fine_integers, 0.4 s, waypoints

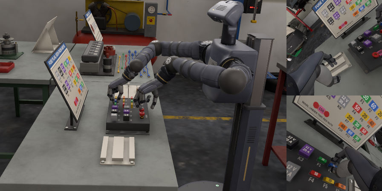R 585 -136 868, 1 1 -100, 99 -13 0, 3, tips 14 36 124, 24 54 126, 5 55 125, -10 43 56, -22 42 51. L 464 224 984, 0 -1 -100, -100 7 0, 36, tips 15 -21 124, 24 -72 126, 6 -72 125, -10 -41 66, -22 -39 59. Base. Camera 657 1615 1554, -12 -93 -35, -99 11 5
58474,-13569,86849,-23552,-20757,-148,298,1406,3640,12428,2439,5374,12581,474,5502,12531,-982,4330,5629,-2226,4213,5071,46410,22383,98375,21401,-22925,34,3597,1530,-2144,12430,2355,-7249,12557,634,-7232,12537,-1018,-4056,6595,-2163,-3865,5928,0,0,0

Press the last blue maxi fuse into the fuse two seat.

58474,-13569,87849,-23441,-20911,-35,975,1445,3154,12446,2543,5704,12560,440,5840,12522,-1003,4266,5600,-2197,4218,5058,46643,22302,98367,21395,-22917,12,3654,1613,-2173,12414,2359,-7251,12555,644,-7284,12556,-1022,-4064,6611,-2143,-3843,5935,-12,-8,3
